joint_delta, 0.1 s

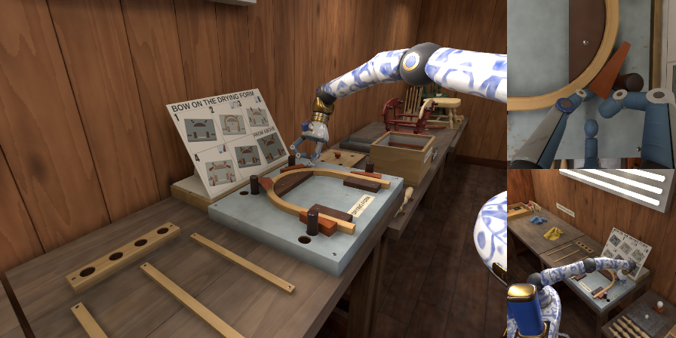R joints 77 73 13 40 13 76 2, 336 -552 63, 35 26 -90, 23 -96 -19, 12, tips 0 -5 149, 16 10 108, -17 9 108. Torso joints 574. Base. Camera 648 295 414, -13 -92 -37, -98 17 -6

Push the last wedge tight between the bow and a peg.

R493502507505508497503516t500476508i500500500m501500501 B500500500
